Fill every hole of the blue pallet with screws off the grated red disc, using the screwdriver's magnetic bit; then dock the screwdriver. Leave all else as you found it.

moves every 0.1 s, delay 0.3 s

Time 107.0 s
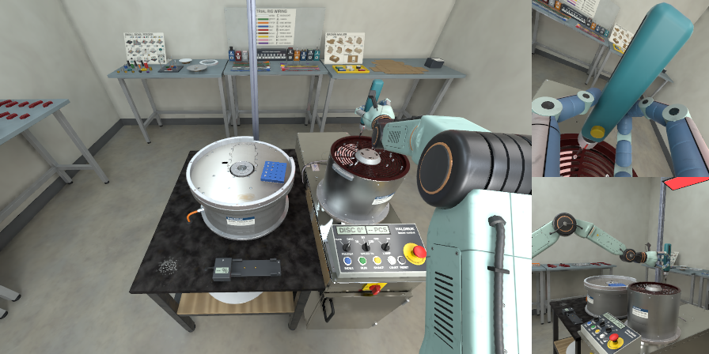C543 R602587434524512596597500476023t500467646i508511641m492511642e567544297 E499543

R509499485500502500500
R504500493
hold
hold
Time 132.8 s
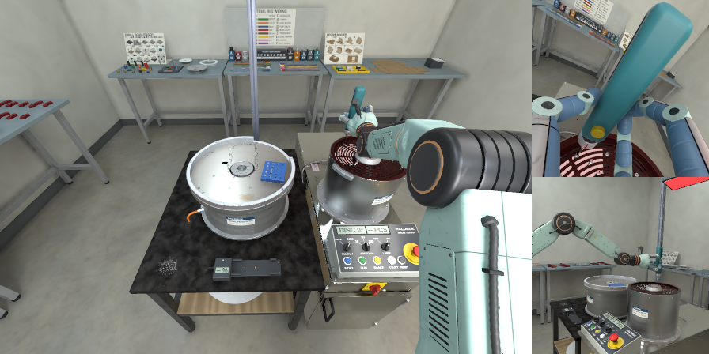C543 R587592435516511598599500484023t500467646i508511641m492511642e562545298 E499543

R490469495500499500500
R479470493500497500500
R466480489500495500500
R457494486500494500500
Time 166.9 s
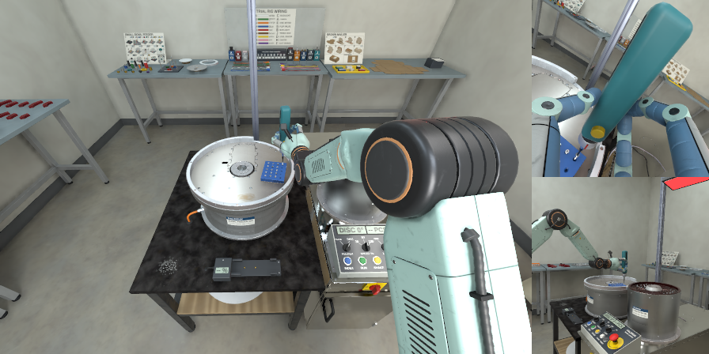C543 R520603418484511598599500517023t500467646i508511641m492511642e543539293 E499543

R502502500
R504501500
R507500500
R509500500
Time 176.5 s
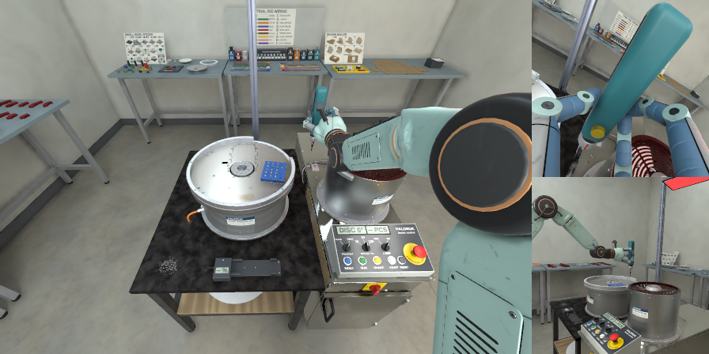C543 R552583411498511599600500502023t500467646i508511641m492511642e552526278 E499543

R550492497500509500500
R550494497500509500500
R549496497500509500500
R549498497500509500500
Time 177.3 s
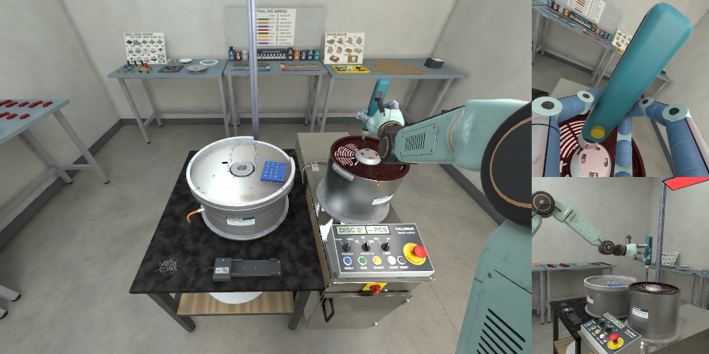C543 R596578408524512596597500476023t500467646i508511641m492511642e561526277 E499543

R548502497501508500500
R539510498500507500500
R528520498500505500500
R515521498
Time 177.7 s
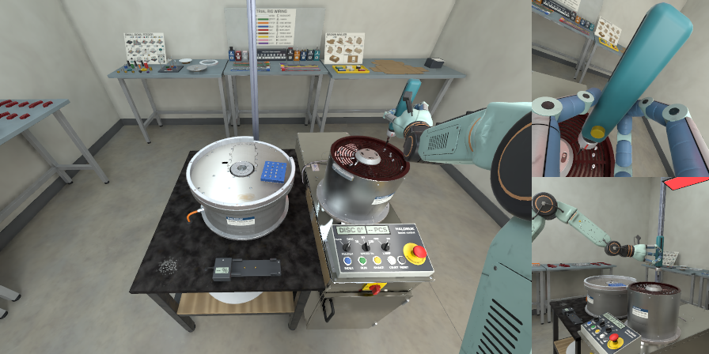C543 R618578407535511593594501465023t500467646i508511641m492511642e567529280 E499543

R504516499
R499508500
R499503500
hold
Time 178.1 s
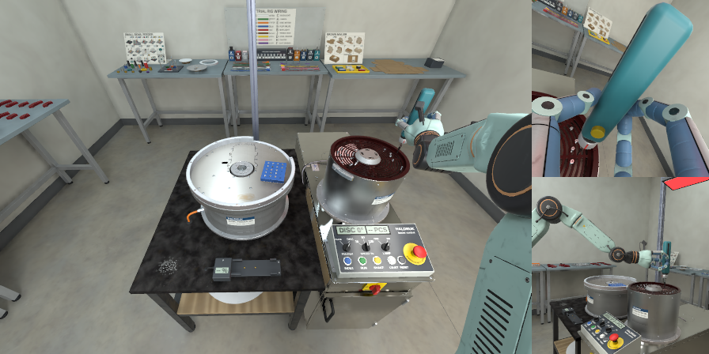C543 R626586406539511591592501461023t500467646i508511641m492511642e570532284 E499543

hold
R499505500
R499510499
R499511500
R500509500
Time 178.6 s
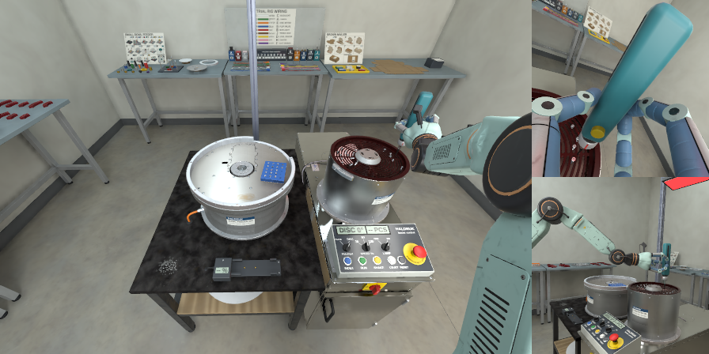C543 R626587406539511591592501461023t500467646i508511641m492511642e571533284 E499543

R500505500
R500502500
hold
hold
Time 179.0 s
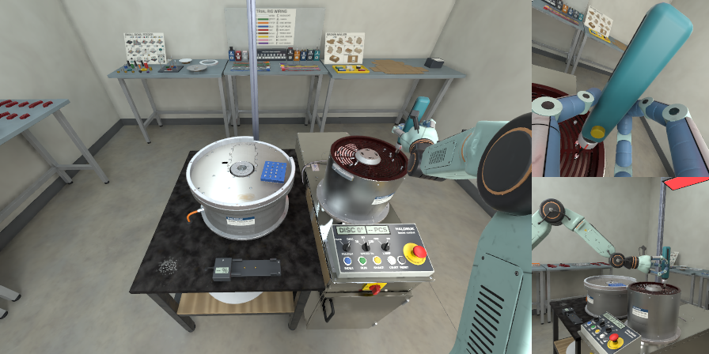C543 R626592406539511591592501461023t500467646i508511641m492511642e571535286 E499543

R500497499
R500492499
R500482500
R497473500
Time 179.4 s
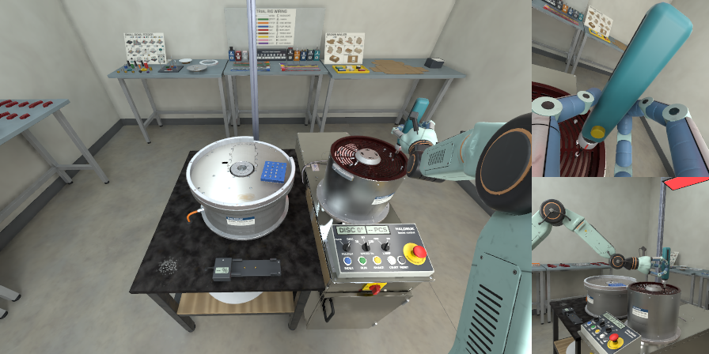C543 R626592406539511591592500461023t500467646i508511641m492511642e571534286 E499543

R485470500500498500500
R470472500500496500500
R458483499500494500500
R451493499500492500500
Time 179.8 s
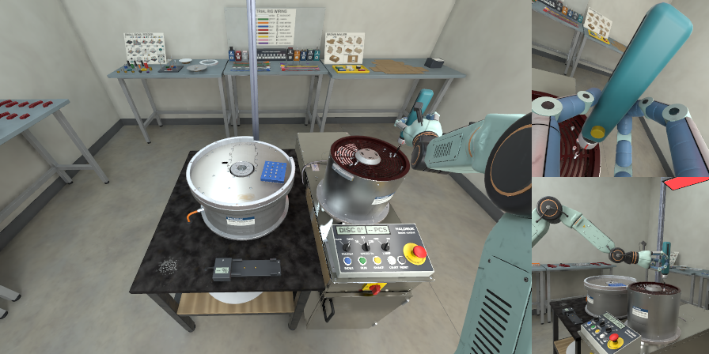C543 R623582406538511592592500462023t500467646i508511641m492511642e569531282 E499543

R448499500500491500500
R447500500500491500500
R447499500500491500500
R448499500500491500500
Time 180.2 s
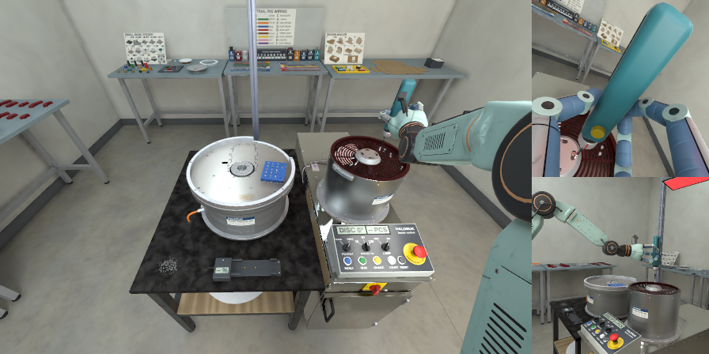C543 R602578406528512595596500472023t500467646i508511641m492511642e562526277 E499543

R447501500500491501500
R448502500500491501500
R448504500500491500500
R448505500501491500500
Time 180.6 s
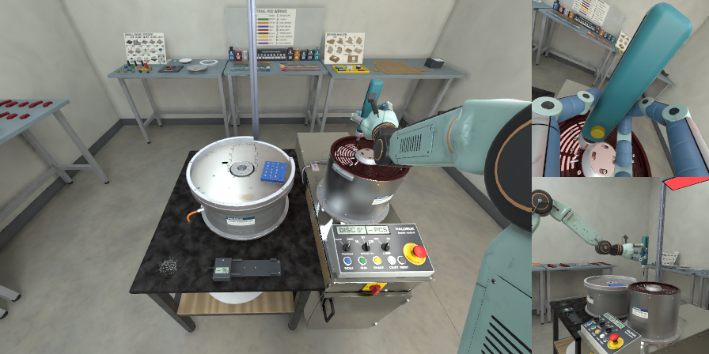C543 R579578407515512598599501485023t500467646i508511641m492511642e557524274 E499543

R448508500500491500500
R448510500500490500500
R449510500500490500500
R449512500500491500500
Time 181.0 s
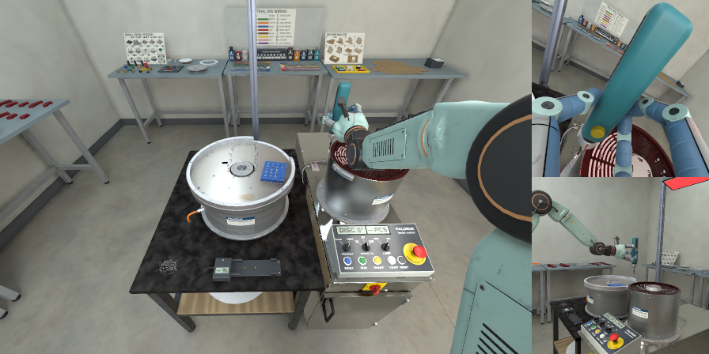C543 R556581407502511599600500498023t500467646i508511641m492511642e552524274 E499543

R450513500500491500500
R452516500500491500500
R463524500500493501500
R475530500500495501500
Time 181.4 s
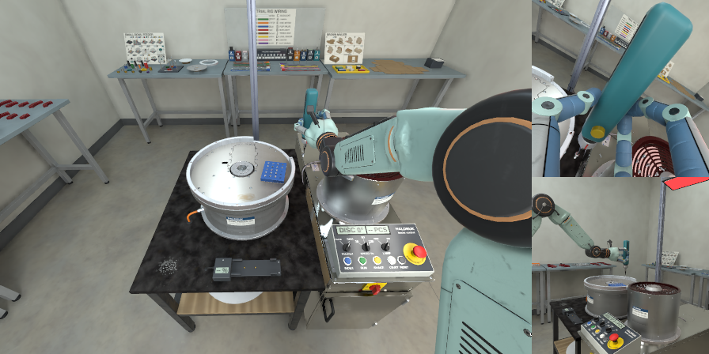C543 R533586407489511599599500511023t500467646i508511641m492511642e548526278 E499543

R487528499
R496519499
R500509499
hold
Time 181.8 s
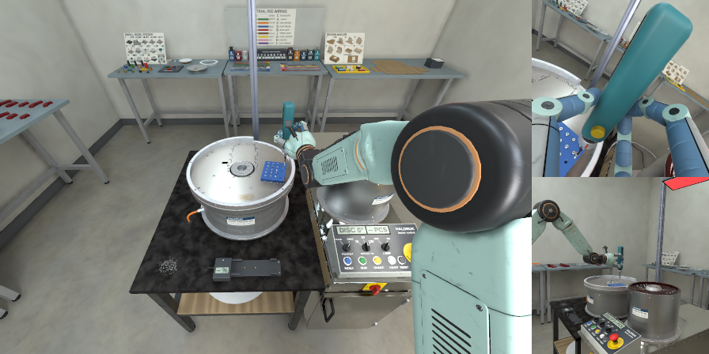C543 R521597407482511598598501518023t500467646i508511641m492511642e544531284 E499543

hold
R498500501
R496501501
R496503501
R498504500
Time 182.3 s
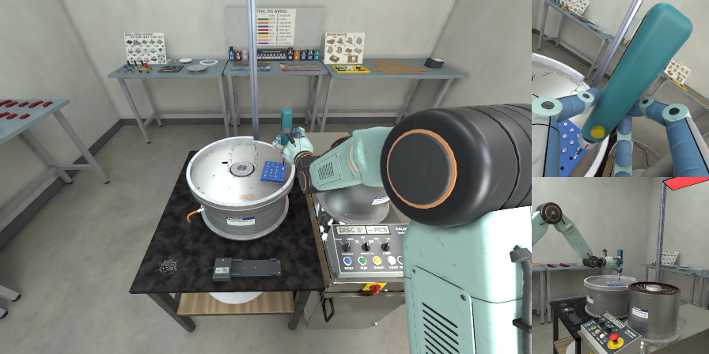C543 R521600407482511598598501518023t500467646i508511641m492511642e544532286 E499543

R499505500
R500505500
R500506500
R500507499
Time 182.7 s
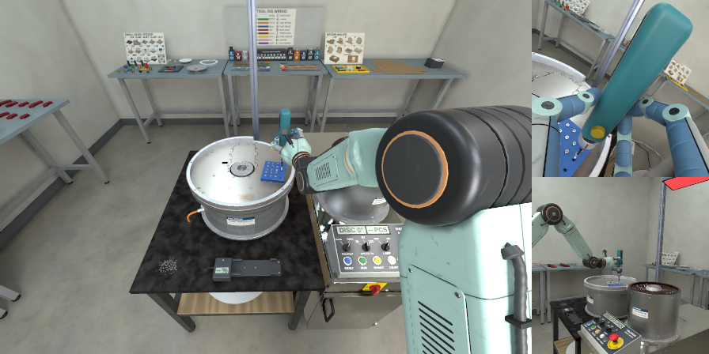C543 R519601407482511598598501518023t500467646i508511641m492511642e543533287 E499543

R500506499
R501504500
R502502500
R504500500
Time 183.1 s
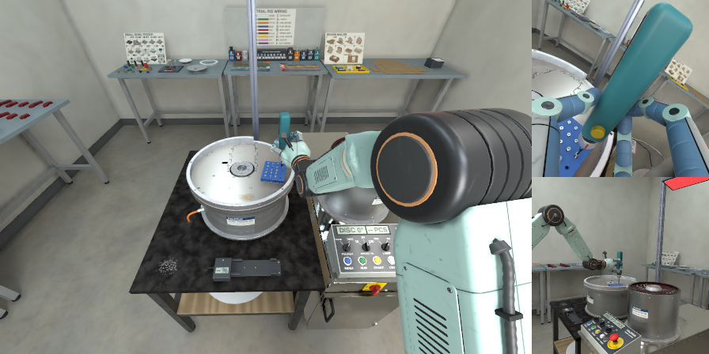C543 R519604407482511598598501519023t500467646i508511641m492511642e543535288 E499543

R507500500
R509500501
R509499501
R510495500
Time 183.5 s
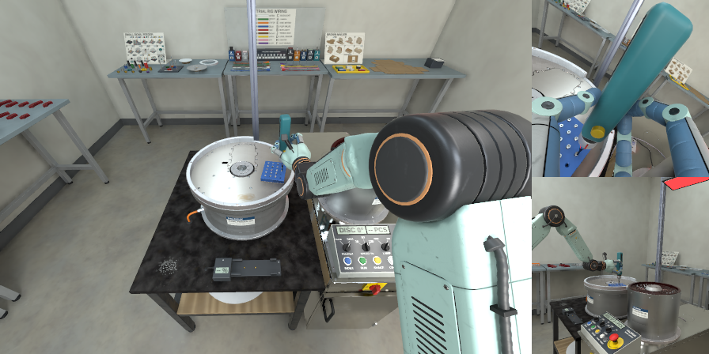C543 R520605408482511598598501519023t500467646i508511641m492511642e543535289 E499543

R511487500500501500500
R513477501500502500500
R518468501500504500500
R526463501500505500500
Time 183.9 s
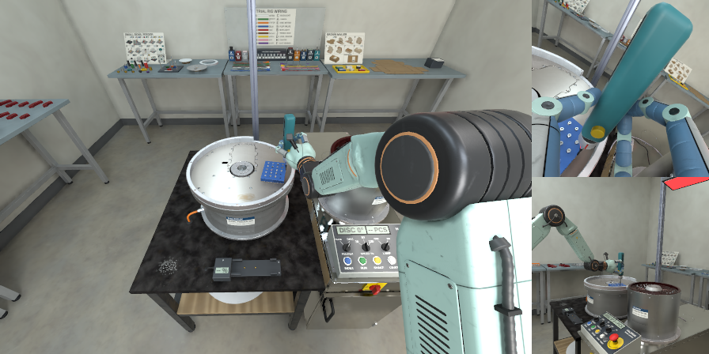C543 R525604408482511598598501518023t500467646i508511641m492511642e545534288 E499543

R535466501500506500500
R542474502500507500500
R546480503500509500500
R547484503500509500500
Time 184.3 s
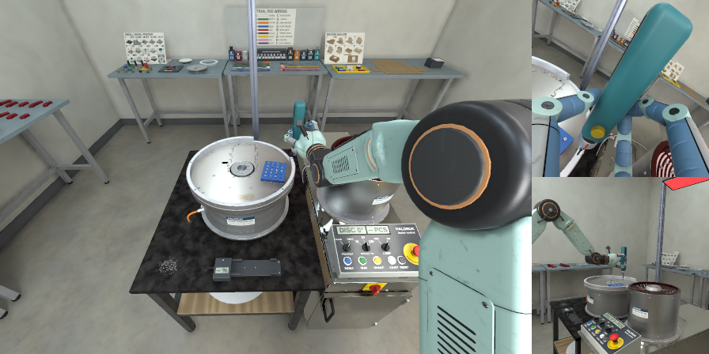C543 R534590408487511599599501513023t500467646i508511641m492511642e549527280 E499543

R548486502501509500500
R550488502501509500500
R550490502500509500500
R549492502500509500500
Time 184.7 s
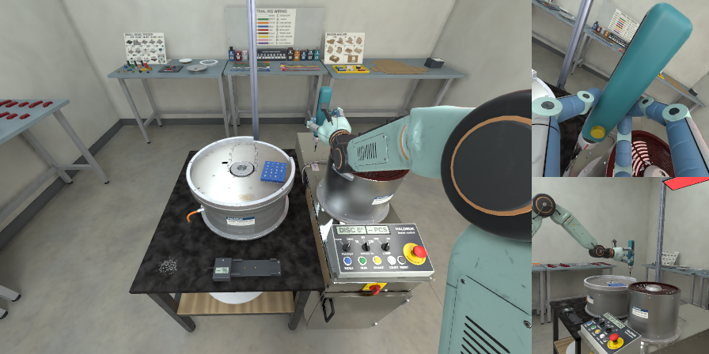C543 R555582409500512599600500500023t500467646i508511641m492511642e553525277 E499543

R549494503500509500500
R550496503500509500500
R551498502500509500500
R550499502500509500500
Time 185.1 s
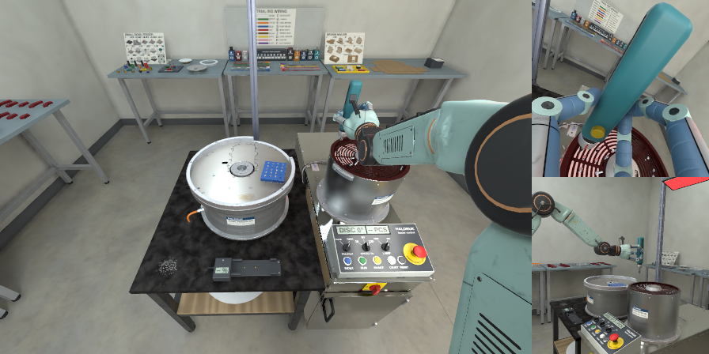C543 R576578410512511599599500488023t500467646i508511641m492511642e557526277 E499543

R549499502500508500500
R550500503500508500500
R550500503501508500500
R549502502501508500500
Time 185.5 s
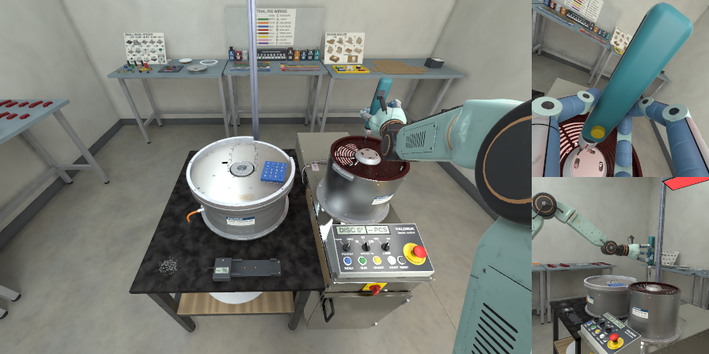C543 R599578411525512596597500475023t500467646i508511641m492511642e563528280 E499543

R540511501500506500500
R528520501500504500500
R514521500
R505516500
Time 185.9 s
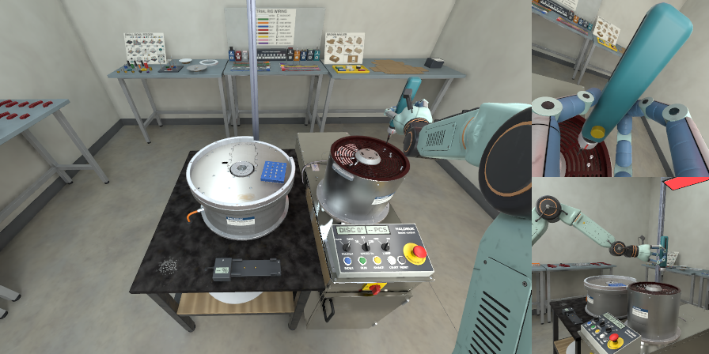C543 R621579412535511593593500464023t500467646i508511641m492511642e569533284 E499543

R500508499500501500500
hold
R499500500
hold
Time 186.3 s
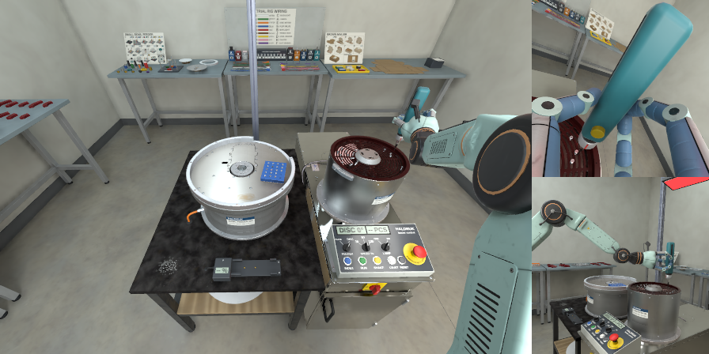C543 R626587413538511592593500462023t500467646i508511641m492511642e572536287 E499543

R500500500
R499505499
R499511499
R499512500
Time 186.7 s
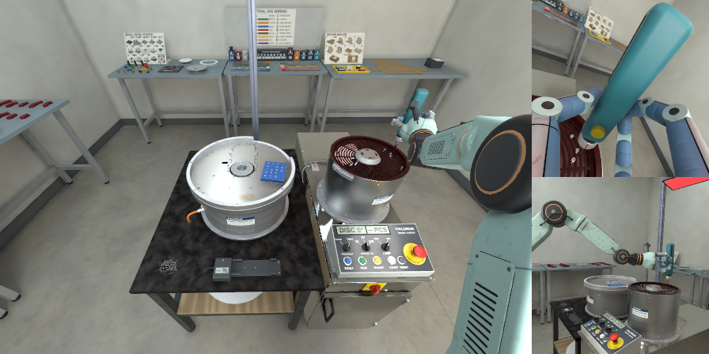C543 R626587413538512592592500462023t500467646i508511641m492511642e572536287 E499543

R500508500
R500504500
R500502499
hold
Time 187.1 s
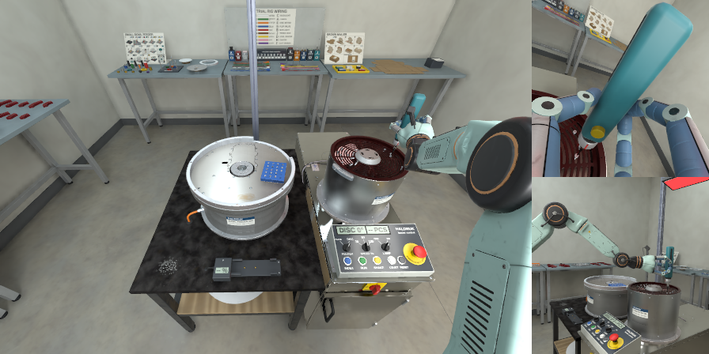C543 R626592412538512592592500462023t500467646i508511641m492511642e572538289 E499543

R500500500
R500497500
R500492500
R500482500
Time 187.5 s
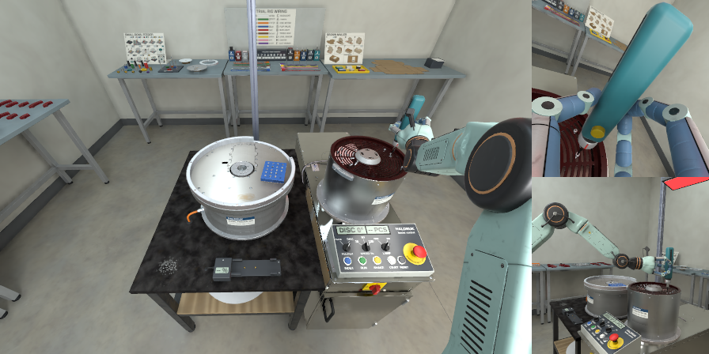C543 R626592412538511592592500462023t500467646i508511641m492511642e572538289 E499543

R497473500
R485469498501498500500
R470473496500495500500
R457482495500493500500
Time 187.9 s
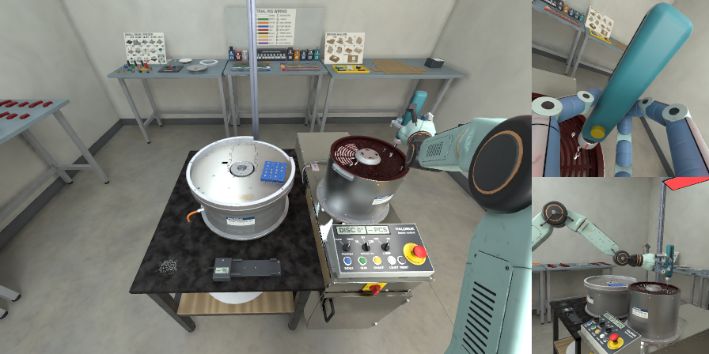C543 R625585412538511592592500462023t500467646i508511641m492511642e571535287 E499543

R449493495500493500500
R447499495500493500500
R447499495500492500500
R447499494500491501500
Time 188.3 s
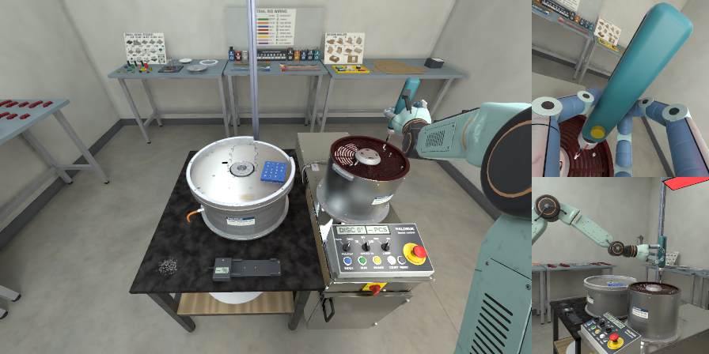C543 R608578411530511595595500470023t500467646i508511641m492511642e564529280 E499543

R447500494500491500500
R447500495500491500500
R447502495500491500500
R448504495500491500500
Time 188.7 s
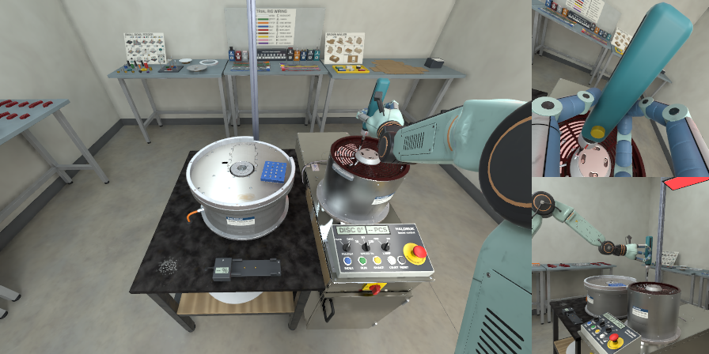C543 R585578408518511598598500481023t500467646i508511641m492511642e558525276 E499543

R447506495500490500500
R448507495500490500500
R449509494500491501500
R448510494500491501500
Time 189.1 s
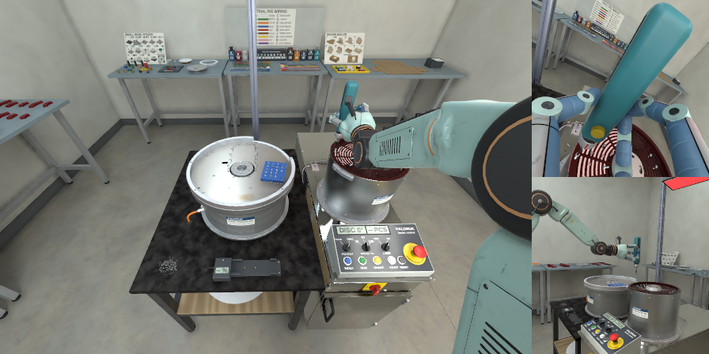C543 R561580406505511599600500495023t500467646i508511641m492511642e553523274 E499543

R449512495500490500500
R449513495500490500500
R451517495500491500500
R462524496500493500500
